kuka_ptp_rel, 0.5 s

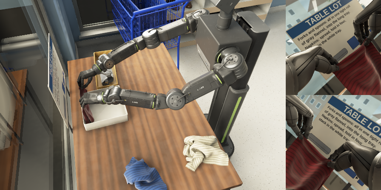R joints 75 4 -80 26 85 -8 -5, 811 -42 971, 51 27 -81, 78 25 58, 0, tips 13 28 104, 19 40 105, 3 41 104, -11 38 102, -24 40 92. L joints 59 7 -37 45 26 -23 15, 801 82 972, 55 -22 -81, -80 15 -58, 0, tips 14 -31 105, 19 -44 106, 4 -44 106, -11 -40 103, -23 -40 92. Torso joints 733. Base. Camera 620 940 1906, -11 -67 -74, -98 19 -3

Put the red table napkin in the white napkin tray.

R: PTP_REL {A1 -3.73, A2 6.44, A3 4.33, A4 14.34, A5 -35.17, A6 -6.92, A7 31.43}
L: PTP_REL {A1 -4.95, A2 1.67, A3 1.11, A4 8.15, A5 -3.92, A6 -5.69, A7 3.37}
